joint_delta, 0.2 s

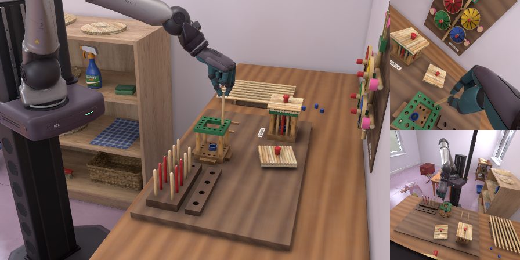R joints 13 29 53 96 -51 29 37, 559 271 241, 8 4 -100, 88 46 9, 0, tips 15 37 124, 16 56 126, 6 45 65, -10 42 58, -22 41 52. Torso joints 671. Base. Camera 1224 -633 684, -58 68 -45, 76 65 0

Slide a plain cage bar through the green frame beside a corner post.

R490500485511486482518501t500507498i501493498m500500500r500500500l501499500 B500500500
